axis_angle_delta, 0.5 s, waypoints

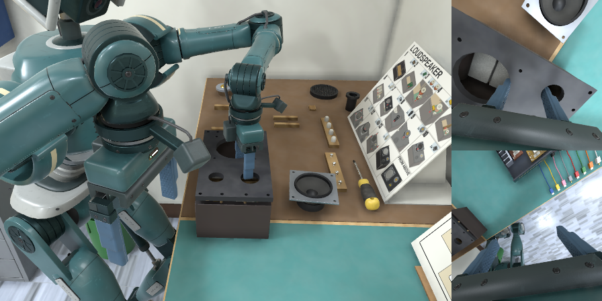R 382 -313 309, 0 0 -100, 0 -100 0, 110. L 377 74 123, 1 -1 -100, 59 -81 1, 57. Base. Camera 606 -600 656, -31 76 -57, 93 38 0

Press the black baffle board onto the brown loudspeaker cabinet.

right position: 0.0 0.0 0.0
left position: 0.0 0.0 -0.9; rotation: -0.76 0.51 -0.41 0.1; gripper: 4.7
base: 0.0 0.0 0.0
